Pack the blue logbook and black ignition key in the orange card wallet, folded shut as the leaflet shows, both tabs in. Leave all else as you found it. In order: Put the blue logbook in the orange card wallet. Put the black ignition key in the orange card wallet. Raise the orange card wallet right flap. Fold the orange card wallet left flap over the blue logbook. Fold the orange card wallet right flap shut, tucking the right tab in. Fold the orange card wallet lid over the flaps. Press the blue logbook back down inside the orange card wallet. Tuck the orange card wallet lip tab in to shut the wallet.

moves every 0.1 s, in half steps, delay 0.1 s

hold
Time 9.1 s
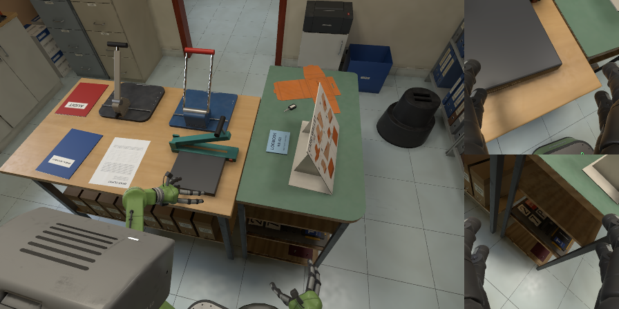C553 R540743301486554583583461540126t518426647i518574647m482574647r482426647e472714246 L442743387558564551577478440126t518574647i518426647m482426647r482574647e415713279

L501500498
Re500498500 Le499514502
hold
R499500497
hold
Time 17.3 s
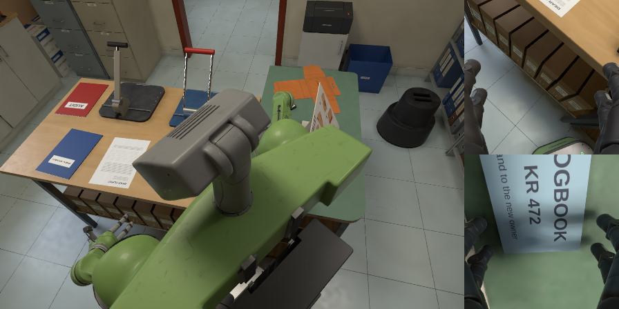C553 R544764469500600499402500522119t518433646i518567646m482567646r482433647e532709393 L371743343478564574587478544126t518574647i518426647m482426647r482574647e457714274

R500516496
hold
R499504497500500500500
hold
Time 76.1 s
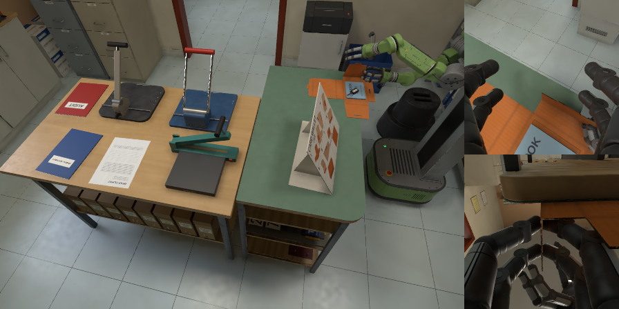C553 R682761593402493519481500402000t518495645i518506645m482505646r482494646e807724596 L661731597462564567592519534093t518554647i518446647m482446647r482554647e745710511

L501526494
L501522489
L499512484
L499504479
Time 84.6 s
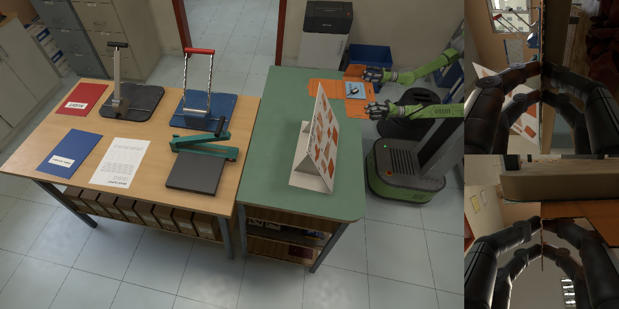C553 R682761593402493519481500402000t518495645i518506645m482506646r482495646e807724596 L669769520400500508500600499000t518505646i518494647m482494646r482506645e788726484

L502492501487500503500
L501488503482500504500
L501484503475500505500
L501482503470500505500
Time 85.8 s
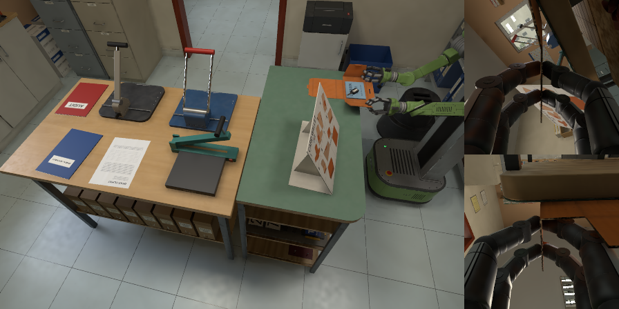C553 R682761593402493519481500402000t518495645i518506645m482506646r482495646e807724596 L669759523401494510490580441000t518505646i518494647m482494646r482506645e789725482

R501500498 L503484513465500507500
L503486513463500506500
L504486515463500506500
L504486515465500507500
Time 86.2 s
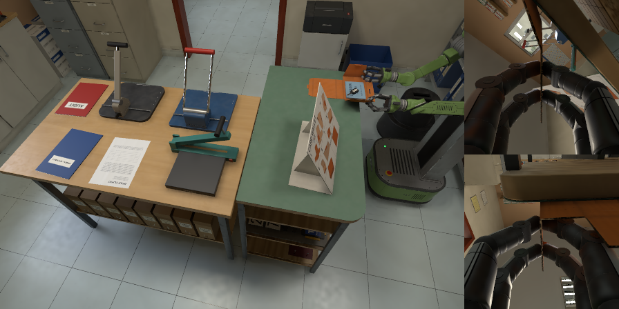C553 R682761593402492519481500402000t518495645i518506645m482506646r482495646e807724596 L670756526401492512486562423000t518505646i518494647m482494646r482506645e789725481

L504488515465500507500
L504490515462500508500
L503490517462500508500
L504492518463500506500
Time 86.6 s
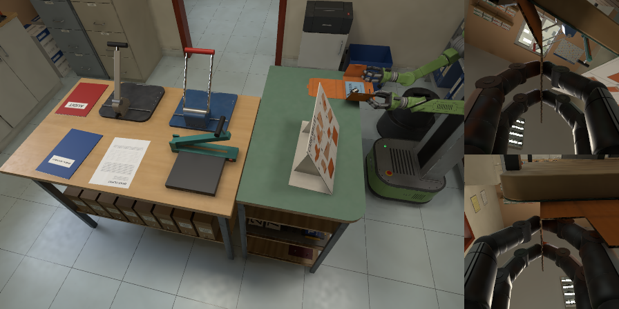C553 R683761593402492519481500402000t518495645i518506645m482506646r482495646e807724596 L670753529402490514483538409000t518505646i518494646m482494646r482506645e788725481

L504492518465500507500
L504494518465500507500
L504494518465500507500
L504496518463500506500
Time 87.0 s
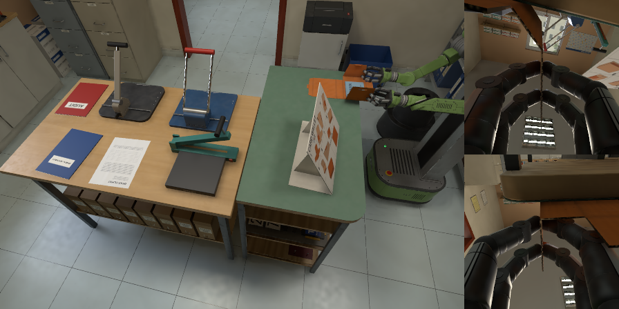C553 R683761593402492519481500402000t518495645i518506645m482506646r482495646e807724596 L671751533402489517482513402000t518505646i518494646m482494646r482506645e787725480

L504498520463500506500
L504498520465500507500
L504498518465500507500
L504500518465500507500
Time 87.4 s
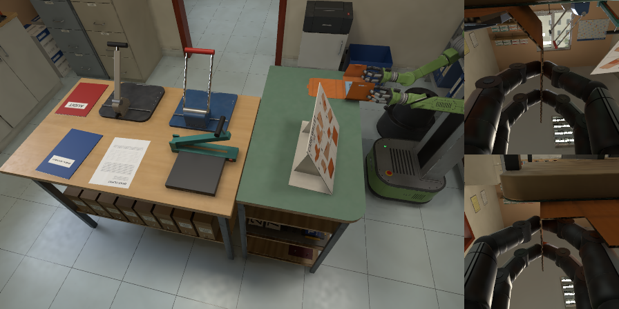C553 R683761593402492519481500402000t518495645i518506645m482506646r482495646e807724596 L672751537403489519482486403000t518505646i518494646m482494646r482506645e786725480

L504502520465500507500
L504502518465500507500
L504504518463500506500
L504504518464500504500
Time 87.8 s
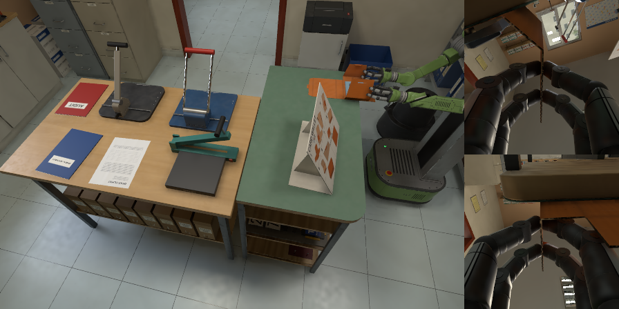C553 R683761593402492519481500402000t518495645i518506645m482506646r482495646e807724596 L673751541403489522484460410000t518505646i518494646m482494646r482506645e784725480

L503506517466500505500
L503506517465500507500
L503508517465500507500
L504510515463500506500
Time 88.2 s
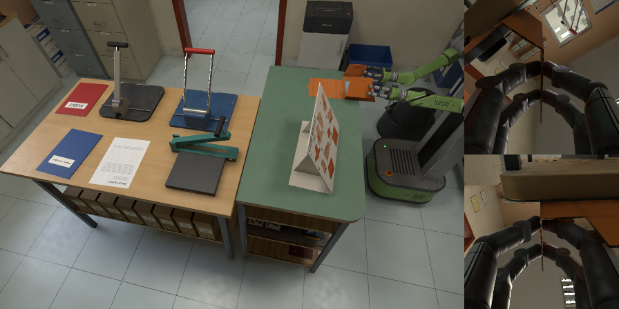C553 R683761593402492519481500402000t518495645i518506645m482506646r482495646e807724596 L673752545403491525486437423000t518505646i518494646m482494646r482506645e783725480

L504510515463500506500
L504510515464502504500
L503510513464506500500
L502510510461508494500
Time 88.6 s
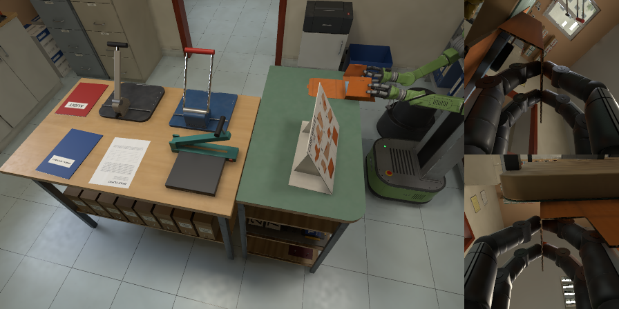C553 R683761593402492519481500402000t518495645i518506645m482506646r482495646e807724596 L674754548404494527489419443000t518506646i518494646m482494646r482506645e782725480

L502510510460510486500
L502510510458512481500
L501510507456512480500
L499510506457510478500
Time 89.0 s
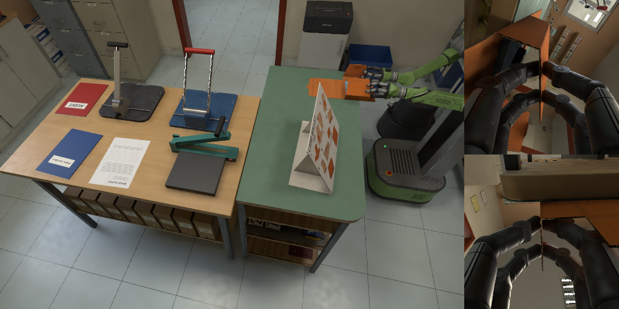C553 R683761593402492519481500402000t518495645i518506645m482506646r482495646e807724596 L674756550407512534477407471000t518506646i518494646m482494646r482506645e784720479

L500510504457508478500
L500510504459506479500
L500510504465504485500
L501508503474502494500i500532479r500474484
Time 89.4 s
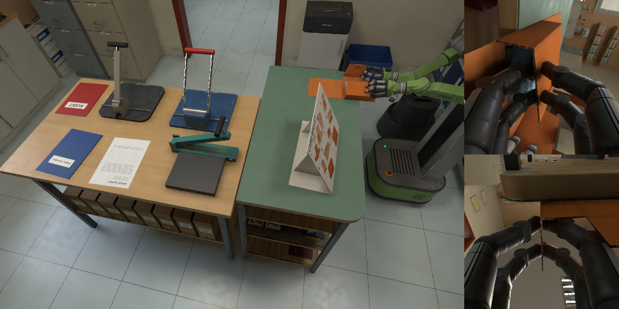C553 R683761593402492519481500402000t518495645i518506645m482506646r482495646e807724596 L674758551411534531464407500000t518505646i518493647m482493647r482505645e782711481

L500508500483500498500
L500506500489498499500
hold
hold
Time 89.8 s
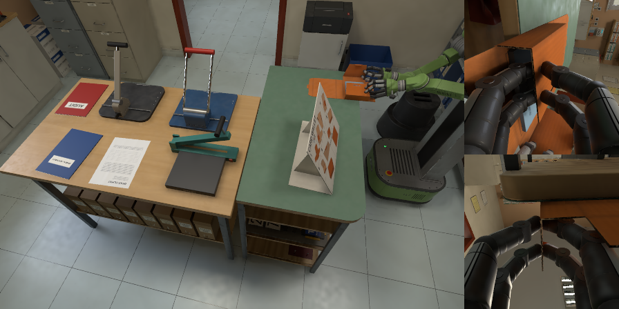C553 R683761593402492519481500402000t518495645i518506645m482506646r482495646e807724596 L674759551412538527463408511000t518505646i518493647m482493647r482505645e780710482

L501502498501500498500
hold
hold
R501498498505500498500t500525484i500463473m500462472r500538472
R499496497513500497500t500520488i500469479m500468479r500532479
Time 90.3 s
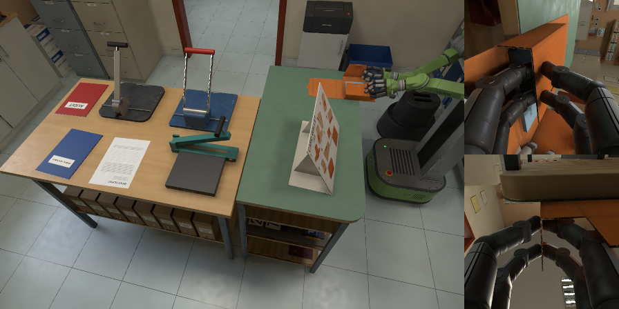C553 R683761593402493519481502402000t518495645i518506645m482506646r482495646e807724596 L674759551412538527464408512000t518505646i518493647m482493647r482505645e780710482

R499492493520500496500t500517490i500473483m500472483r500528483
R498490490527500496500t500514492i500476486m500475486r500525486
R498490490532500494500t500513493i500478488m500477488r500523488 Lt500478488i500533478m500533479r500475485
R496488489532500494500t500512494i500480489m500479489r500521489
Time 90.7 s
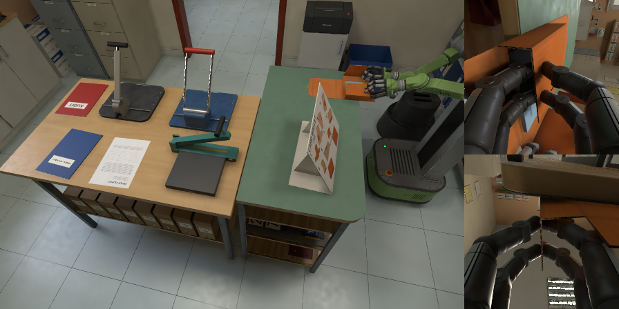C553 R682759591402492517481520404000t518494645i518506646m482506646r482494647e807724597 L674759551412538527463408512000t518505646i518493647m482493647r482505645e780710482

R497490487532500494500t500511495i500481490m500480490r500520490
R498490486532500494500i500482491m500481490r500519490
R498492486532500494500t500511495i500483492m500482491
R498492486532500494500i500484492r500518491 Lm500533478
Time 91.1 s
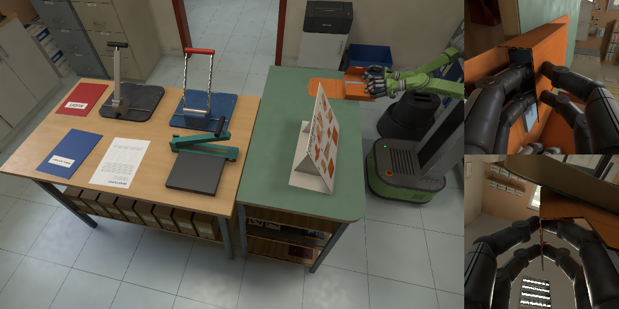C553 R682757589402493516483543411000t518493646i518506646m482506647r482494647e807723597 L674759551412538527463408512000t518505646i518493647m482493647r482505645e780710482

R496492485531498491500t500510495
R496494485532494489500m500483491
R496494485532492489500i500484492r500517491
R496496485531492487500m500483492
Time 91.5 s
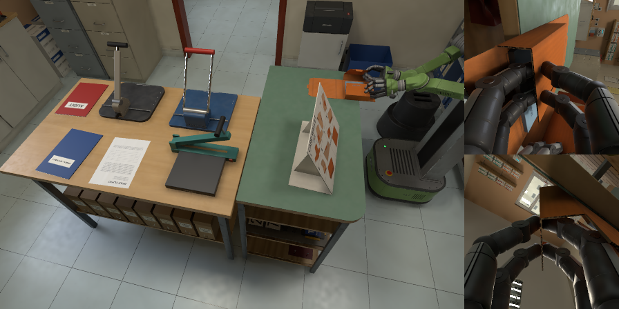C553 R681756586401496512488561422000t518493646i518506646m482506647r482494647e808722598 L674759551412538527463408512000t518505646i518493647m482493647r482505645e780710482

R496496485532490485500
R496496485532490485500
R496498485533492483500
R496498485531492482500
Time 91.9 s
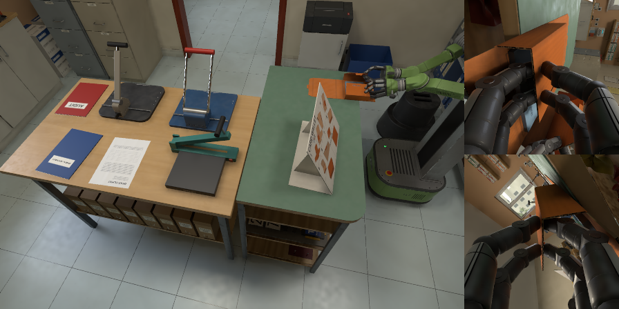C553 R680756582400506505501580440000t518493646i518506646m482506647r482494646e809719598 L674759551412538527463408512000t518505646i518493647m482493647r482505645e780710482

R496500485530492484500
R496500485532494485500 Lt500479488m500534477r500475486
R497502483530496486500
R497502483527496487500
